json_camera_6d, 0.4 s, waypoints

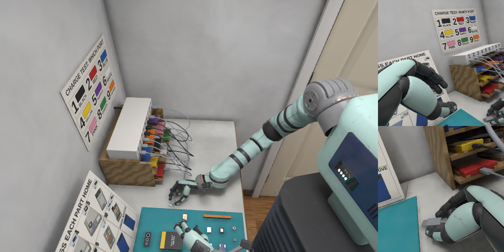R -60 292 929, -56 82 -11, -77 -46 45, 10, tips 13 22 104, 13 54 105, 5 37 61. L 2 282 660, -17 -1 99, 84 52 15, 26, tips 13 -20 104, 18 -58 105, 4 -58 105. Base. Camera 875, 0 -70 -71
{"right": {"position": [-0.060, 0.292, 0.929], "rotation": [-0.321, -0.335, -0.886, -0.766, -0.458, 0.451], "gripper": 0.010, "thumb": [0.013, 0.022, 0.104], "index": [0.013, 0.054, 0.105], "middle": [0.005, 0.037, 0.061]}, "left": {"position": [0.002, 0.282, 0.660], "rotation": [0.513, -0.855, 0.078, 0.842, 0.518, 0.148], "gripper": 0.026, "thumb": [0.013, -0.020, 0.104], "index": [0.018, -0.058, 0.105], "middle": [0.004, -0.058, 0.105]}, "base": [0.000, 0.000, 0.000]}

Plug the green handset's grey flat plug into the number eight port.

{"right": {"position": [-0.058, 0.287, 0.931], "rotation": [-0.291, -0.318, -0.902, -0.813, -0.414, 0.409], "gripper": 0.012, "thumb": [0.012, 0.021, 0.104], "index": [0.013, 0.056, 0.105], "middle": [0.005, 0.037, 0.061]}, "left": {"position": [0.002, 0.282, 0.660], "rotation": [0.513, -0.855, 0.078, 0.842, 0.518, 0.148], "gripper": 0.026, "thumb": [0.013, -0.020, 0.104], "index": [0.018, -0.059, 0.105], "middle": [0.004, -0.057, 0.105]}, "base": [0.000, 0.001, 0.000]}
